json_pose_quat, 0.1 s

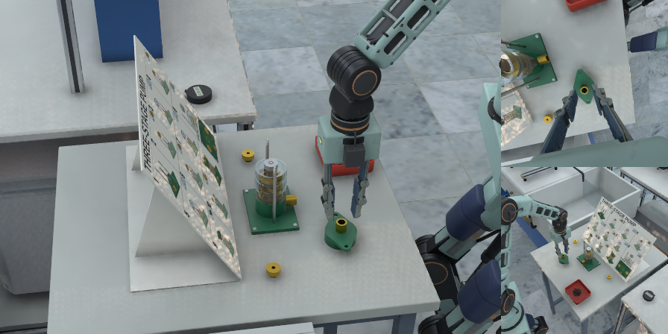R 392 268 78, 0 -1 -100, -98 -22 0, 35. Base. Camera 466 1402 1059, 6 -78 -62, -100 -8 0
{"arm": {"position": [0.392, 0.268, 0.078], "rotation": [0.003, 0.782, -0.624, 0.000], "gripper": 0.035}, "base": [0.000, 0.000, 0.000]}

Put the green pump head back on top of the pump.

{"arm": {"position": [0.392, 0.268, 0.060], "rotation": [0.005, 0.782, -0.624, 0.001]}}
